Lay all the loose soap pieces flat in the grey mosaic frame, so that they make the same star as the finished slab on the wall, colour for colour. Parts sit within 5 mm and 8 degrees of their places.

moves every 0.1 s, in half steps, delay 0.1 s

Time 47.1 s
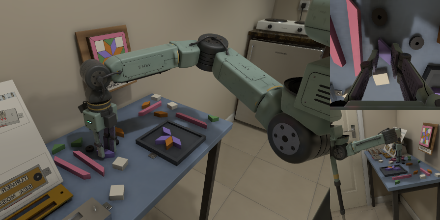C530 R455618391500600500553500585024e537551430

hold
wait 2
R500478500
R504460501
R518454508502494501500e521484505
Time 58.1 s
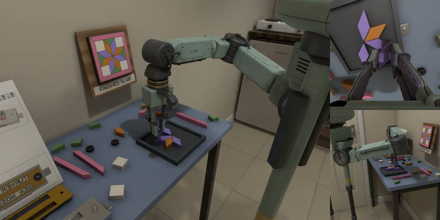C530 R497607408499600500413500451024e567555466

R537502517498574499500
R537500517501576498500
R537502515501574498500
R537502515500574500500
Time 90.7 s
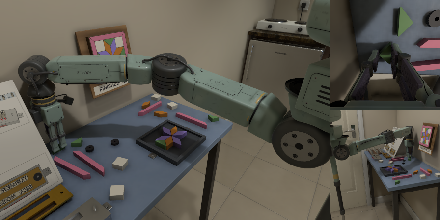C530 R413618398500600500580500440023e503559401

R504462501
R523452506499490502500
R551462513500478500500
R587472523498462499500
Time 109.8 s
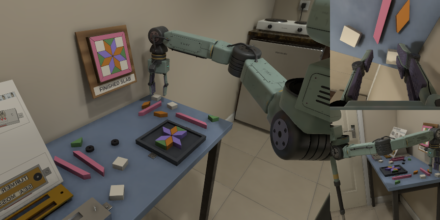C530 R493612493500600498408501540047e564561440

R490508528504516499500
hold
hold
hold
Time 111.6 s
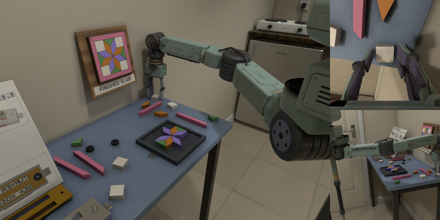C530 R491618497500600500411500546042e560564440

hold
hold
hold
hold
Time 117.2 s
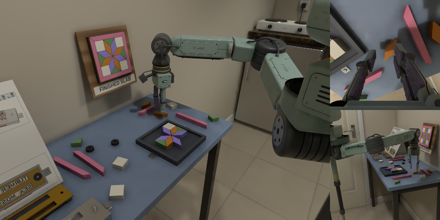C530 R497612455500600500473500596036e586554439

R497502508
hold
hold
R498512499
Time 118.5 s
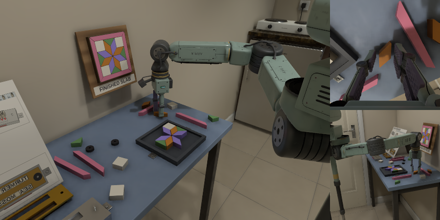C530 R496618456500600501474499597036e585557440

hold
hold
hold
hold
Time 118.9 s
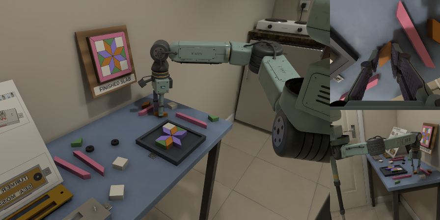C530 R496618456500600501474499597024e585557440

R500500500500500500492
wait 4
R500480500
R499460497
R500454481500502500500
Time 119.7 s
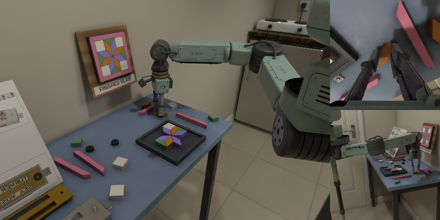C530 R496615456500600501474499597024e585555439

R501464458498504499500
R501474427498508499500
R503480402500510500500
R503488389500510500500
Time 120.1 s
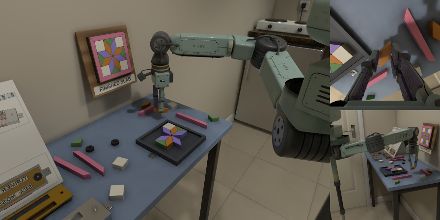C530 R496608445500600500478500598024e587550438

R504496387498510499500
R502502393498510499500
R502506401498510499500
R501508427498508499500
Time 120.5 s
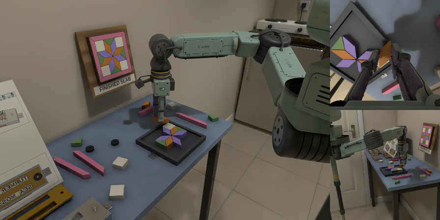C530 R497608421500600501486499599024e586546437

R501510452
R500508475497502501500
hold
R500500500
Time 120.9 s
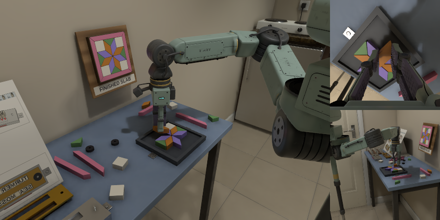C530 R497609414500600500488500599024e585546437

hold
hold
R502504501
R502506501
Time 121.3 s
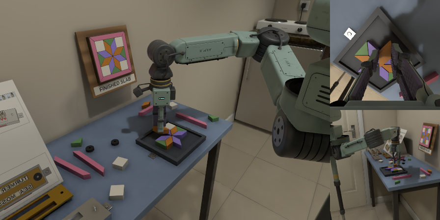C530 R497609414500600500488500599024e585546437

R502510501
R500510500
R500512500
R500512500
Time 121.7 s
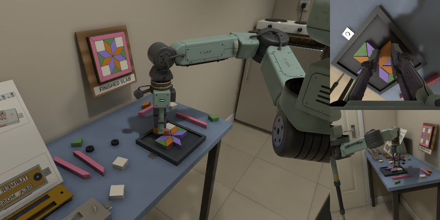C530 R497612414500600500488500599024e585547437

R500512500
R504510499
R507506498
R507504498
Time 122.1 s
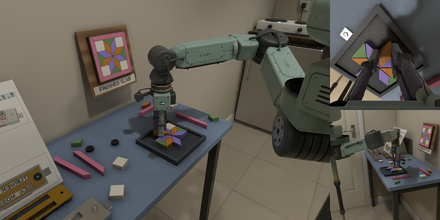C530 R498614414500600500488500599024e586548438

hold
hold
hold
R500500500501502498510
R500500500500502500508
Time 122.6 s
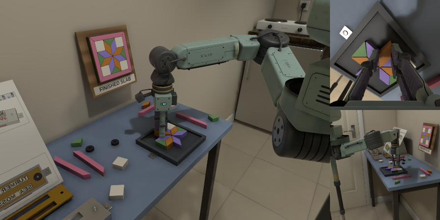C530 R499614414500600500489500599025e586548437

R500500500500500500500
hold
hold
hold
R500490500500500500515
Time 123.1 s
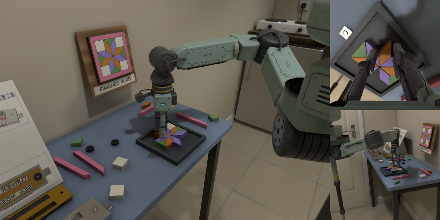C530 R499614414500600500489500599032e586548437

R497482497500502500500
R483482482500508500500
R465490461500516500500
R443494437500524500500
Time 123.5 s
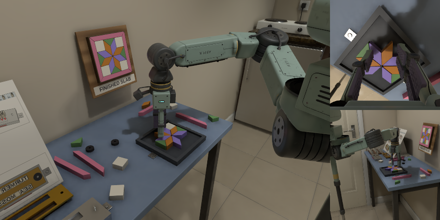C530 R494611409500600500496500600047e582545437

R429496421500530500500e401492494
R419498414500534500500e386514495
R419502414500536500500e386518489
R424504418500534500500e392502476
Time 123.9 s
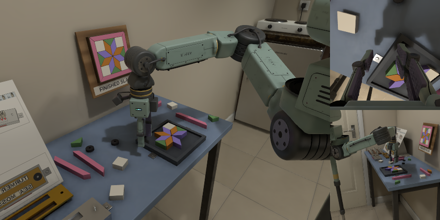C530 R480610394501600500517500599047e560546436

R433506425500530500500e406494471
R450508443499522502500
R466510463499514502500
R482506484499508502500
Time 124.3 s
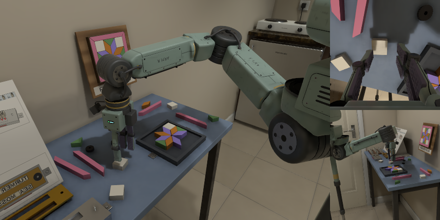C530 R468612381501600500534500594047e544545430

R494502494
hold
hold
R502512501
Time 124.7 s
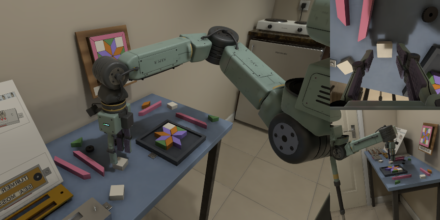C530 R468612381500600500535500594047e543545430

R501524498500498500500
R501528498
R501524498
R500514500
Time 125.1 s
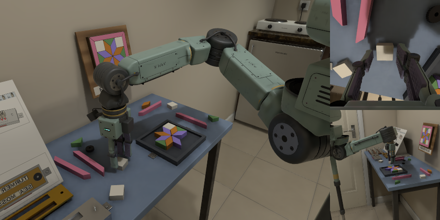C530 R468617380500600500534500594047e543547431

hold
hold
R500500500
R500500500502500501480
hold
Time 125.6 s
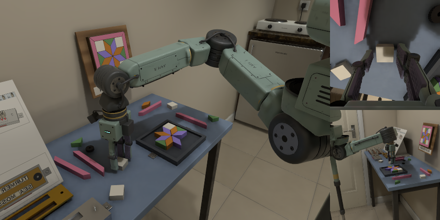C530 R468618380500600500534500594046e543547431

R500500500500500500500
hold
hold
hold
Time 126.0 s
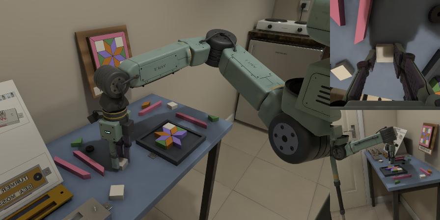C530 R468618380500600500534500594034e543547431

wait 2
R500480500
R504462501
R520454509499504502500
R541462516500510500500e546486513
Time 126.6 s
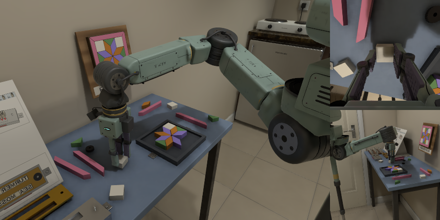C530 R470612381500600500535500594034e545544431

R573472527500518500500e571512528
R596480534501522498500e594518534
R609490541501524498500e613512529
R611496541499526497500e623500518
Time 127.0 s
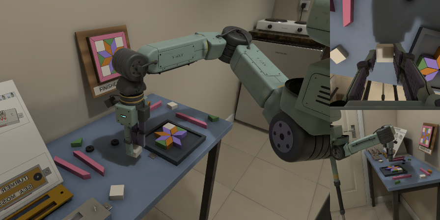C530 R487607388499600501548500588034e564546436

R606504538499524497500e619504510
R594508534499522497500e609504503
R573510527501516498500
R549510518501510498500
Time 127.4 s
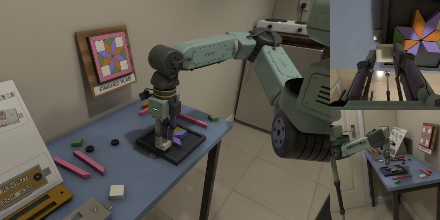C530 R506608394499600500560500580034e586547437

R525506508
hold
hold
R500500500500502500500
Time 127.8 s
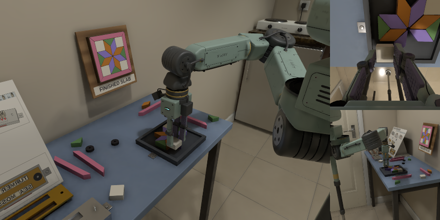C530 R509609395500600500562500579034e590547437

hold
hold
R500502500
R500504500
R499508502
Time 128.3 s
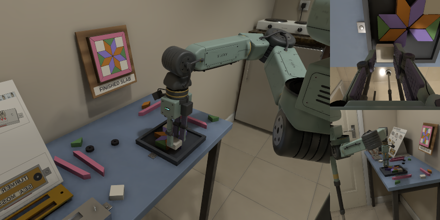C530 R509609395500600500563500578034e590547437

R499510502
R500512500
R500512500
R500512500
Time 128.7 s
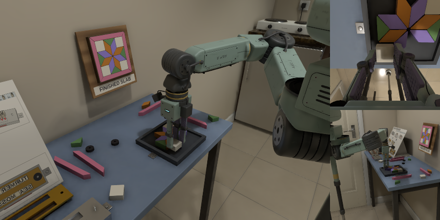C530 R509611396500600500563500578034e590548437

R500510500
R499508504
R497506508
R499504508
